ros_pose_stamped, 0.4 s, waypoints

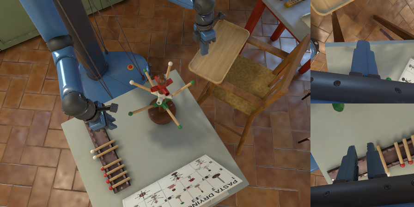R 456 -414 971, 29 18 -94, 71 -69 9, 20. L 626 57 978, 25 -17 -95, 77 -56 30, 0. Base. Camera 764 -556 1859, -21 31 -93, 86 50 -3
right_pose: {position: {x: 0.4561, y: -0.4144, z: 0.9707}, orientation: {x: -0.905, y: -0.390, z: -0.169, w: 0.026}}
right_gripper: {position: 0.0195}
left_pose: {position: {x: 0.6259, y: 0.0568, z: 0.9780}, orientation: {x: 0.880, y: 0.450, z: 0.074, w: 0.132}}
left_gripper: {position: 0.0000}
base: {forward: 0.0000, left: 0.0000, turn_left: 0.000}

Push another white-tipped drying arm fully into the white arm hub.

right_pose: {position: {x: 0.4265, y: -0.4992, z: 0.8521}, orientation: {x: -0.863, y: -0.475, z: -0.151, w: 0.085}}
left_pose: {position: {x: 0.6263, y: 0.0567, z: 0.9777}, orientation: {x: 0.880, y: 0.450, z: 0.074, w: 0.132}}
